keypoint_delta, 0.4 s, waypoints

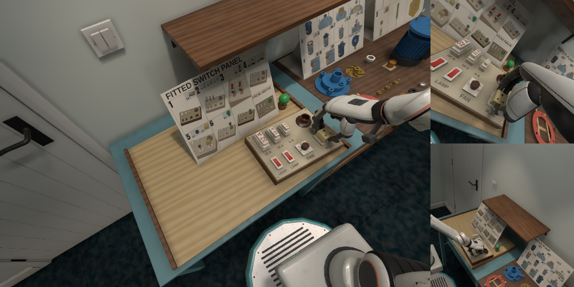R 345 613 394, -1 100 2, -48 -2 88, 33, tips 21 37 176, 34 92 177, 9 92 177, -14 61 79, -31 60 72. Base. Camera 701, -8 85 51, 100 9 0

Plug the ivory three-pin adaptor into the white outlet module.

R500502501502499494497499501t500499500i500501500m500501500r500500500l501500500 B500500500
